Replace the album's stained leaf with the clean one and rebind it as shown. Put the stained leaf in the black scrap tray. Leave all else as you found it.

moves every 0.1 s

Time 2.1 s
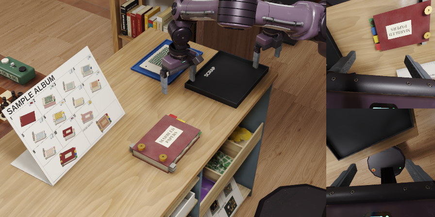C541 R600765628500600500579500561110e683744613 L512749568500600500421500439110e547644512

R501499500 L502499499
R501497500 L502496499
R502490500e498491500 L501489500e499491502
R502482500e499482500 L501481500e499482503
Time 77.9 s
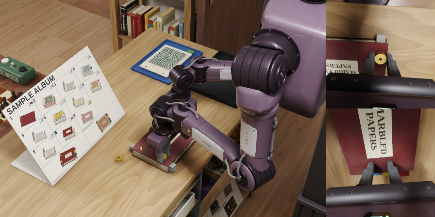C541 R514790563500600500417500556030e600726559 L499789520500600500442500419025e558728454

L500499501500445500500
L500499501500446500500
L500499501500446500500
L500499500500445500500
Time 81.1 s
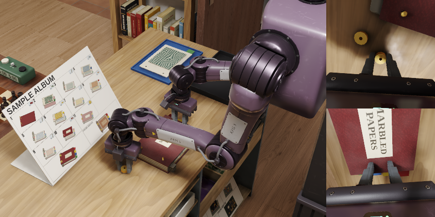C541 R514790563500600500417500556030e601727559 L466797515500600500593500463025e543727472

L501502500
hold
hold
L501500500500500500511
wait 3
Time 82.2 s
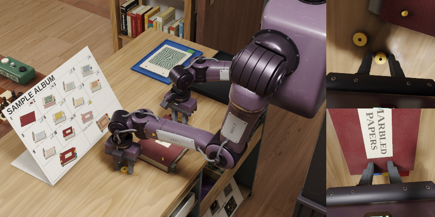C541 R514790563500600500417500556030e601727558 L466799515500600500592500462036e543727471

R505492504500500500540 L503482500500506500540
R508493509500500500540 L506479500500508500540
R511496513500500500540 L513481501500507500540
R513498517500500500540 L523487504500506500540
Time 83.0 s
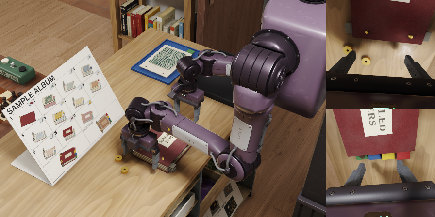C541 R520788572500600500417500556070e605728557 L480788518500600500584500446110e551728462

L512498502
hold
hold
R501499500
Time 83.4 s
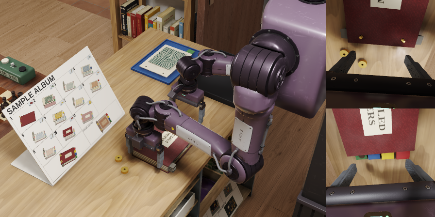C541 R520788573500600500417500556110e605727557 L484788519500600500583500444110e552728461

hold
hold
hold
R499507496 L503507502
R496513493500499500500 L506513505
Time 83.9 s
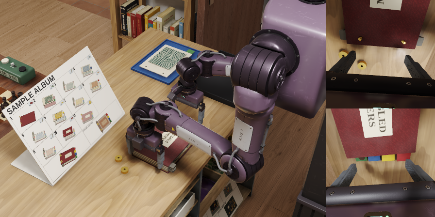C541 R520790572500600500417500556110e605727558 L485790519501600500583500444110e552728461

R496510493 L507510508
R496504492 L506504508
R497500494 L504500504500500501500
hold
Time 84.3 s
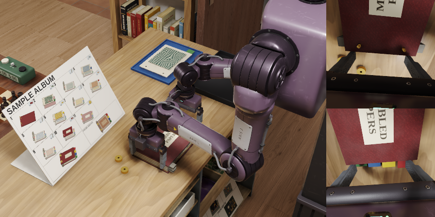C541 R518792570501600500417500555110e604727560 L486792522500600500583500445110e552728462

hold
hold
R499491497 L503492502
R499484497 L503484502
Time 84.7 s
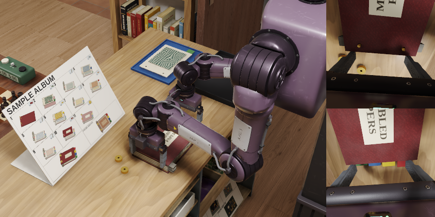C541 R518790570501600500417500555110e604727559 L486790522500600499583500445110e552728462

R499481497 L502482502
R499484497 L503484501
R499490497 L503490501
L503496502
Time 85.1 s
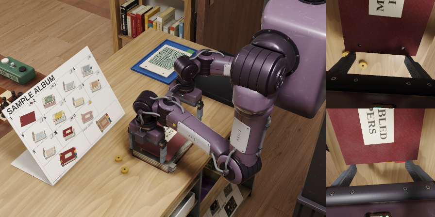C541 R518785570501600501417500555110e603727556 L486785521499600499583500445110e550728460

hold
hold
R500499490 L504499495
R501499482 L505499487
R502498473 L506498478
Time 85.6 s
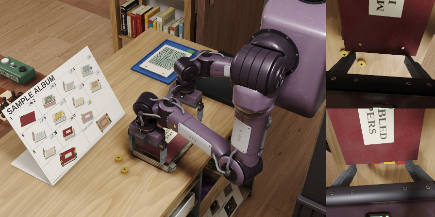C541 R518785567501600500417500555110e604727555 L486785519500600499583500445110e552728458

R502498467 L506498472
R502498466 L506499470
R502499469 L506500473
R502499476 L506499480
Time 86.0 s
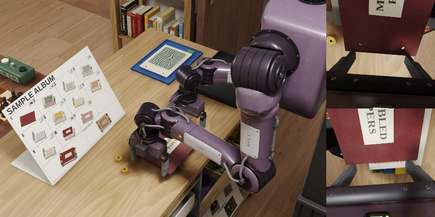C541 R520785555501600501417500555110e606728553 L487784507499600500583500445110e559728452

R501499483499500501500 L505499487
R500498490 L504499494
hold
hold
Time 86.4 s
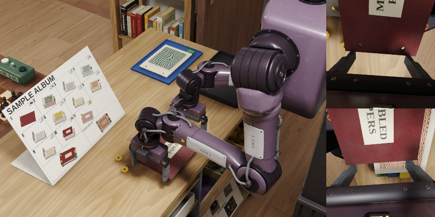C541 R520785550501600501417500555110e607728552 L488784502499600500583500445110e562727451

R500499497
hold
B500506500
B500517500
B500530499
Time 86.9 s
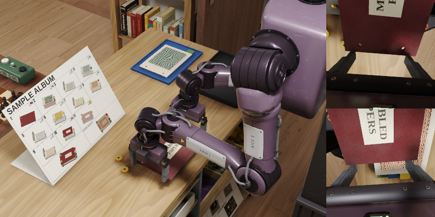C541 R519785548501600500417500555110e605728549 L487784500499600499583500445110e560727448

B500540499
B500548500
B500552500
B500554499
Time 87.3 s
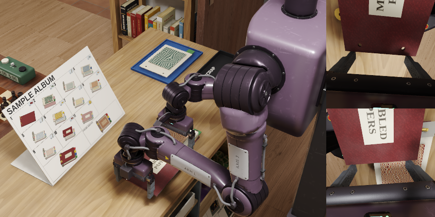C541 R507785531501600501417500555110e594728533 L475785482499600500583500445110e549727431

B500552499
B500547499
B500539500
B500530500
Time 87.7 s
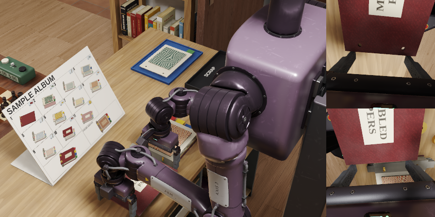C541 R496785513501600501417500556110e583728515 L463785465500600500583500444110e537727414

B500519500
hold
hold
B500500500
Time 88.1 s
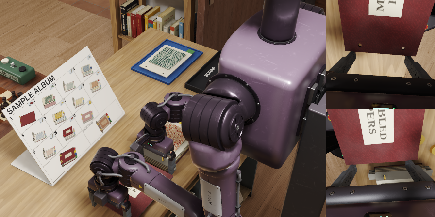C541 R493785509501600501417500556110e580728511 L461785461499600500583500444110e534727410

hold
hold
hold
hold
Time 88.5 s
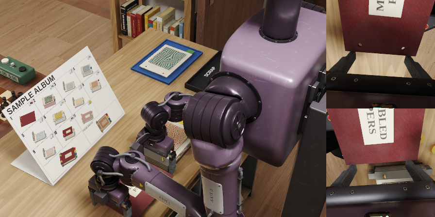C541 R493785510501600500417500556110e580728511 L461784462499600500583500444110e534727410

hold
hold
R500505499 L504505503
R499512498 L503512502
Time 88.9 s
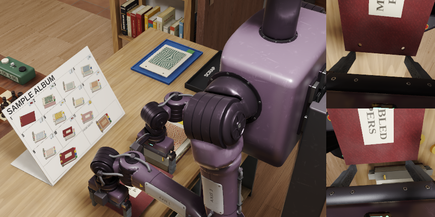C541 R493785509501600500417500556110e580728512 L461785461499600500583500444110e534727410

R499517498 L503517502
R499519498 L503520502
R499520498 L503521502
R500519498 L503520502
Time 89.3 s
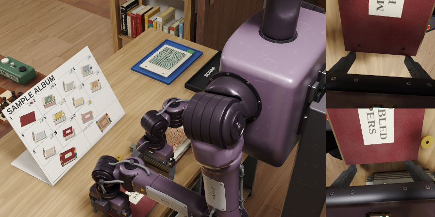C541 R493793509501600500417501555110e579728517 L461793461500600500583500445110e536727414

R500516498 L503516502
R499511498 L503512502
R499505498 L503506502
hold
